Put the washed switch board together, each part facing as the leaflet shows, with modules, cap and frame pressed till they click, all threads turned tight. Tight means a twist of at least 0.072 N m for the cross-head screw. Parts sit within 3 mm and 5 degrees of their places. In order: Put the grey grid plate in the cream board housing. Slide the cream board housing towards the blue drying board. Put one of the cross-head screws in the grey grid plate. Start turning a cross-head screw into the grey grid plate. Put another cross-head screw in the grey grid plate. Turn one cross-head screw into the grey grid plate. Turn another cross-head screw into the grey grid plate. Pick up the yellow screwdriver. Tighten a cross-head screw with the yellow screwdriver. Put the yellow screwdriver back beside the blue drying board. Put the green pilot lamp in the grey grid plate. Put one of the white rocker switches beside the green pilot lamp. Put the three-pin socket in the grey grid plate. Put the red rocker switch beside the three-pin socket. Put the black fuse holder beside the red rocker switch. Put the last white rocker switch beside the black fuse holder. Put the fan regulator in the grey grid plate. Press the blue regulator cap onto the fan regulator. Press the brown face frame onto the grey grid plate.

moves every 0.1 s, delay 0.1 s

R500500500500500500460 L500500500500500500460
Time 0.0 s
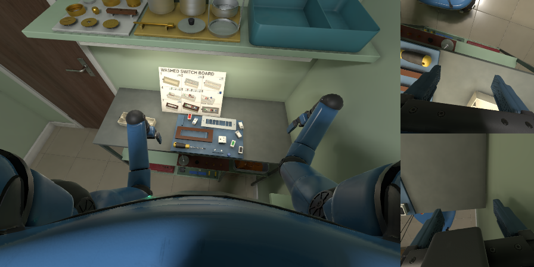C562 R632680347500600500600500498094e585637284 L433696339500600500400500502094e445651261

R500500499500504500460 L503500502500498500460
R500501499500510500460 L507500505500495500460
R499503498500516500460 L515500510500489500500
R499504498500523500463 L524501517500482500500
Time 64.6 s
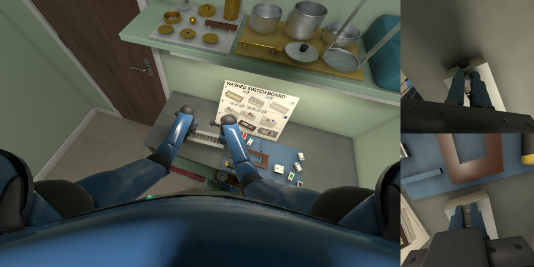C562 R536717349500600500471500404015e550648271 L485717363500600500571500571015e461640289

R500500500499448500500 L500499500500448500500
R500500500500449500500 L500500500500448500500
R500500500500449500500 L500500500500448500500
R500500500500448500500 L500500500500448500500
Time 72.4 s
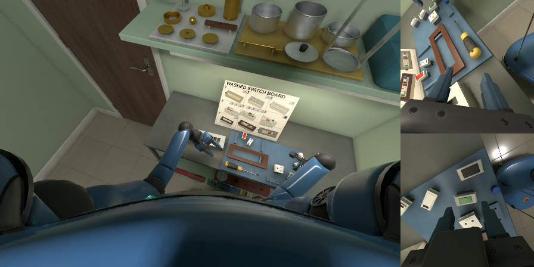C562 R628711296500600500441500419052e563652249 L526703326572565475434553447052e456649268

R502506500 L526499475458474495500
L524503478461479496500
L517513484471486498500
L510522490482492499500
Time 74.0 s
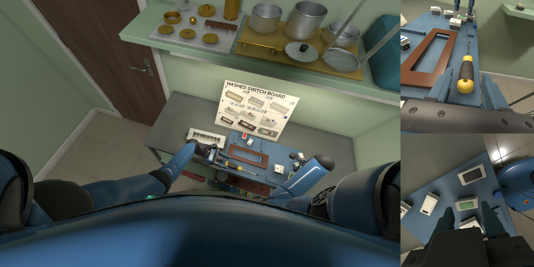C562 R629713296500600499442500419052e564652250 L543717314587539469466500406052e462647274

L506511498
L503505499
hold
hold
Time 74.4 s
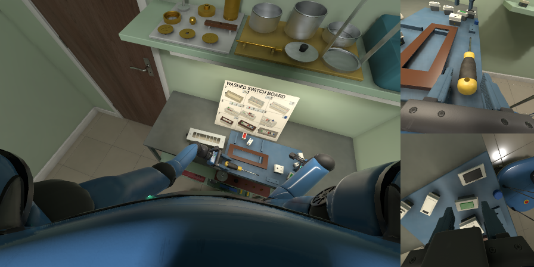C562 R629713296500600499442500419052e564652250 L545722313587539469467500406052e466643280

L500500500500500501460
L500500500500500500460
L500500500500500500460
L500500500500500500460
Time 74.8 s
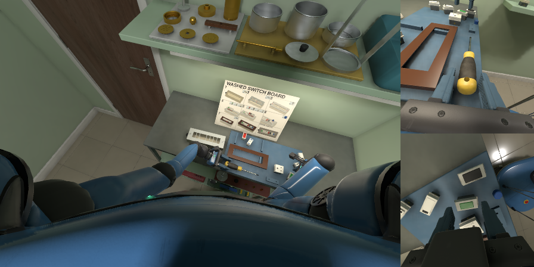C562 R629713296500600499442500419052e564652250 L545722313587539469467500406037e466643280

L500500499500500500467
hold
hold
hold
hold
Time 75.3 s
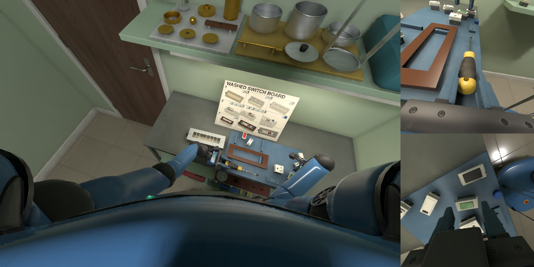C562 R629713296500600499442500419052e564652250 L545722313587539469467500406032e466644280

hold
L500494500
L500486500
L499474501501501500500
L498464502503501500500
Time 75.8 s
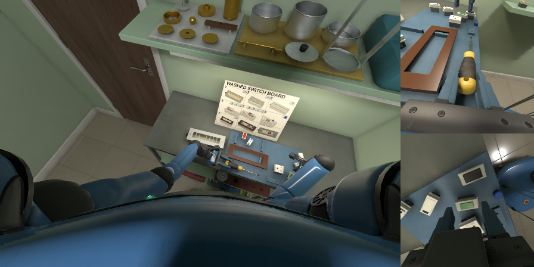C562 R629713296500600499442500419052e564652249 L545718313586540469466500406032e464645276

L492461511511503502500
L485462523522506506500
L483466529527509508500
L484469529528511509500
